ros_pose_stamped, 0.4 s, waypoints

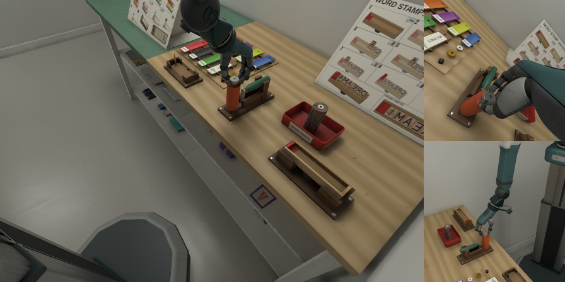R 538 -232 131, 0 1 -100, 88 -47 0, 22, tips 22 28 124, 18 68 125, 1 60 125. Base. Camera 44 -433 502, 55 31 -78, 48 -88 -1
pose: {position: {x: 0.5385, y: -0.2325, z: 0.1310}, orientation: {x: -0.857, y: -0.516, z: -0.001, w: 0.003}}
gripper: {position: 0.0219}
thumb: {thumb_x: 0.0225, thumb_y: 0.0275, thumb_z: 0.1242}
index: {index_x: 0.0181, index_y: 0.0685, index_z: 0.1250}
middle: {middle_x: 0.0010, middle_y: 0.0604, middle_z: 0.1250}
base: {forward: 0.0000, left: 0.0000, turn_left: 0.000}

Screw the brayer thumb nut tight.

pose: {position: {x: 0.5387, y: -0.2328, z: 0.1313}, orientation: {x: -0.857, y: -0.516, z: -0.001, w: 0.003}}
gripper: {position: 0.0279}
thumb: {thumb_x: 0.0073, thumb_y: 0.0259, thumb_z: 0.1242}
index: {index_x: 0.0314, index_y: 0.0650, index_z: 0.1251}
middle: {middle_x: 0.0114, middle_y: 0.0702, middle_z: 0.1251}
